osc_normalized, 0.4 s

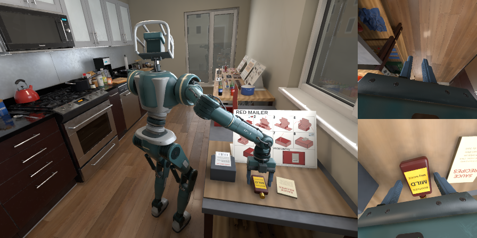R -63 -663 30, -15 -8 -99, 40 -92 2, 79. L 432 231 187, 40 6 -91, -13 99 0, 24. Base. Camera -741 -738 648, 72 56 -42, 59 -80 -6

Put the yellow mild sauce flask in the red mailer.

[0.000, 0.001, 0.004, 0.000, 0.000, 0.000, -0.33, 0.000, 0.000, 0.000, 0.000, 0.000, 0.000, 0.57, 0.000, 0.000, 0.000]
